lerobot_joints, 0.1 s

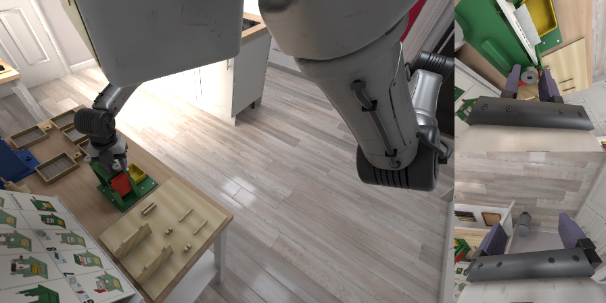R joints 34 20 -29 77 -145 96 -10, 575 -235 314, 3 7 -100, 52 -85 -4, 94. L joints 16 29 -143 112 -12 -81 -155, -127 191 160, 0 0 -100, 92 -38 0, 35. Torso joints 692. Base. Camera -110 -393 721, 41 56 -72, 82 -57 3
{"right_j1.pos": 33.8, "right_j2.pos": 20.3, "right_j3.pos": -28.9, "right_j4.pos": 76.5, "right_j5.pos": -145.0, "right_j6.pos": 96.1, "right_j7.pos": -9.6, "right_grip.pos": 100, "left_j1.pos": 16.4, "left_j2.pos": 29.2, "left_j3.pos": -143.3, "left_j4.pos": 112.3, "left_j5.pos": -12.0, "left_j6.pos": -81.3, "left_j7.pos": -155.1, "left_grip.pos": 37, "t1.pos": 692.2, "forward.pos": 0.0, "left.pos": 0.0, "turn_left.pos": 0.0}

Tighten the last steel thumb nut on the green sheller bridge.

{"right_j1.pos": 33.9, "right_j2.pos": 20.3, "right_j3.pos": -28.9, "right_j4.pos": 76.6, "right_j5.pos": -144.9, "right_j6.pos": 96.2, "right_j7.pos": -9.6, "right_grip.pos": 100, "left_j1.pos": 12.4, "left_j2.pos": 33.8, "left_j3.pos": -136.8, "left_j4.pos": 114.0, "left_j5.pos": -14.6, "left_j6.pos": -81.3, "left_j7.pos": -150.9, "left_grip.pos": 37, "t1.pos": 691.8, "forward.pos": 0.0, "left.pos": 0.0, "turn_left.pos": 0.0}
